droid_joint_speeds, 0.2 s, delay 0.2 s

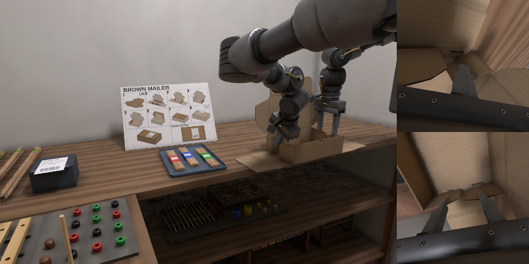R joints 95 26 -119 87 -63 6 -116, 564 -241 82, 1 0 -100, 100 -5 1, 61. L joints 78 7 -103 86 -54 -39 70, 597 -14 56, 53 -19 -83, 85 5 53, 0. Torso joints 764. Base. Camera -121 651 362, 88 -40 -26, -43 -90 -4

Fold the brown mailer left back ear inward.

[0.00, 0.00, 0.00, 0.00, 0.00, 0.00, 0.00, 0.43, 0.00, -0.25, -0.07, -0.43, 0.03, 0.05, -0.16, 1.00, 0.000, 0.000, 0.000, 0.00]
